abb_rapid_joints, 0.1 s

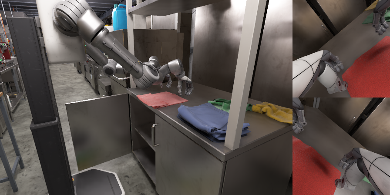R joints 42 16 -42 70 17 -65 43, 758 -97 918, -5 0 -100, 100 8 -5, 41, tips 14 23 134, 25 80 136, 7 80 135, -11 80 131. L joints 37 13 -30 72 12 -67 32, 752 131 918, -5 0 -100, -99 9 5, 40, tips 14 -23 134, 25 -79 135, 6 -79 135, -11 -79 132. Torso joints 892. Base. Camera 15 -986 1280, 42 85 -32, 89 -45 -2
T_ROB_R: MoveAbsJ [42.3,15.6,-42.0,69.6,17.1,-64.6,42.5], vmax, fine, tool0;
T_ROB_R: g_MoveTo 40.9;
T_ROB_R: Set_thumb [14.0,22.5,133.9];
T_ROB_R: Set_index [24.9,79.6,135.5];
T_ROB_R: Set_middle [6.6,79.7,135.5];
T_ROB_R: Set_ring [-11.4,80.1,131.2];
T_ROB_L: MoveAbsJ [37.2,12.6,-30.1,72.0,12.3,-66.9,31.7], vmax, fine, tool0;
T_ROB_L: g_MoveTo 40.2;
T_ROB_L: Set_thumb [14.0,-22.6,133.9];
T_ROB_L: Set_index [24.9,-78.8,134.9];
T_ROB_L: Set_middle [6.5,-79.2,135.3];
T_ROB_L: Set_ring [-11.2,-79.5,131.5];
Set_torso [892.2];
Set_base [0.0,0.0,0.0];

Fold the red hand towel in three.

T_ROB_R: MoveAbsJ [42.3,15.4,-42.1,68.9,17.1,-64.1,42.5], vmax, fine, tool0;
T_ROB_R: g_MoveTo 41.0;
T_ROB_R: Set_thumb [13.9,22.4,133.9];
T_ROB_L: MoveAbsJ [37.2,12.5,-30.2,71.4,12.2,-66.3,31.7], vmax, fine, tool0;
T_ROB_L: g_MoveTo 39.8;
T_ROB_L: Set_thumb [14.1,-23.1,133.9];
Set_base [-0.2,0.1,0.0];
